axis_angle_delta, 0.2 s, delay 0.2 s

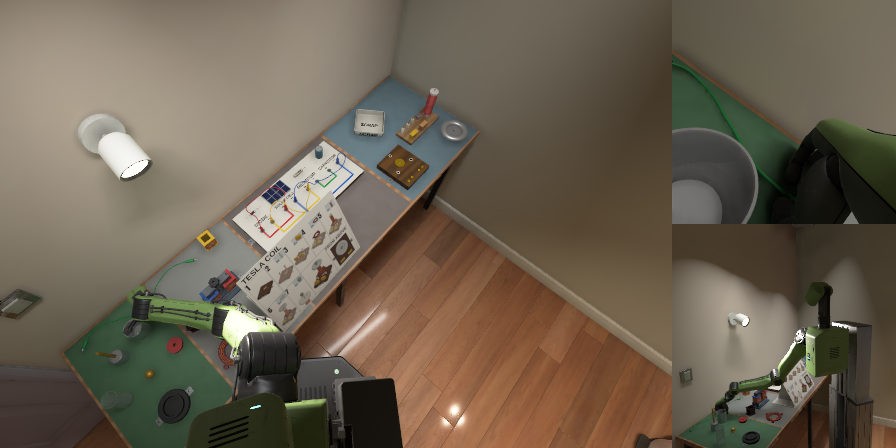R 587 -424 -4, 3 3 -100, 73 -68 0, 9, tips 17 30 106, 18 64 108, 6 43 74, -10 40 66. Base. Camera -49 -104 1238, -4 -43 -90, -100 7 1

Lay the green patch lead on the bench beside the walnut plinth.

position: -0.1 0.0 -0.2; rotation: 0.43 0.89 0.18 0.2; gripper: 0.3; thumb: 0.0 0.2 0.0; index: 0.0 -0.6 0.0; middle: 0.0 0.0 0.0; ring: 0.0 0.0 0.0
base: 0.0 0.0 0.0
